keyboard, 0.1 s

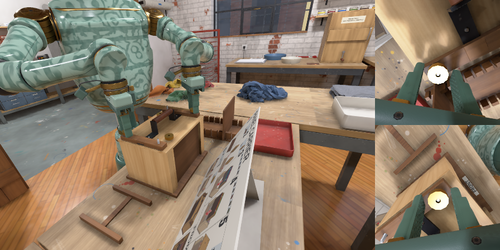R -207 251 479, -1 100 0, -57 0 82, 38. L 5 250 623, 1 100 0, -33 0 94, 38. Base. Camera 457, -3 46 89, 100 7 0

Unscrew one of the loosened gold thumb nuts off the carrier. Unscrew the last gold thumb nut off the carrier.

R> e13 L> e13
